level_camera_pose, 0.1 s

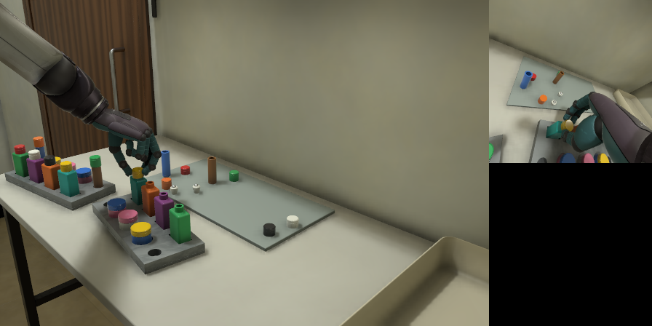R -213 339 823, 6 100 3, 96 -7 26, 16, tips 15 31 124, 24 61 126, 6 62 125, -10 43 56, -22 42 51. Base. Camera 430, 0 37 93, 100 -1 0
R447585456506600503596493526016t500500500i500500500m500500500r500500500l500500500 B500500500

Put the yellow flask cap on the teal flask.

R447585456501600501597498526000t501510497i499495497m500496498l501500500
